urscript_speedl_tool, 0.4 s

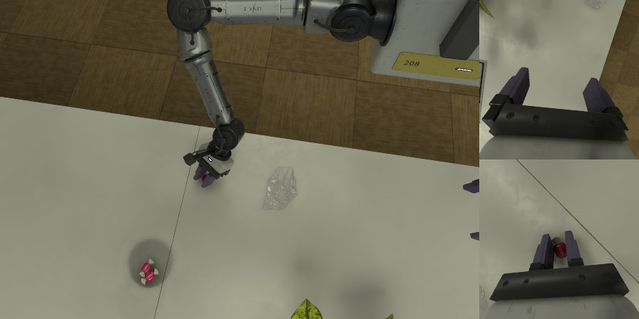R -106 1138 473, -44 79 -43, -70 0 71, 23. L 491 845 277, -52 85 5, 7 -2 100, 94. Base. Camera 1160, 0 91 43, 100 0 0

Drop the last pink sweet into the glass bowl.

speedl(in_tool([0.028, -0.004, -0.019, 0.00, 0.00, 0.00]), a=5) # right
rq_move(255) # right
speedl(in_tool([0.000, 0.000, 0.000, 0.00, 0.00, 0.00]), a=5) # left
rq_move(0) # left
set_base([0.000, 0.000, 0.000])
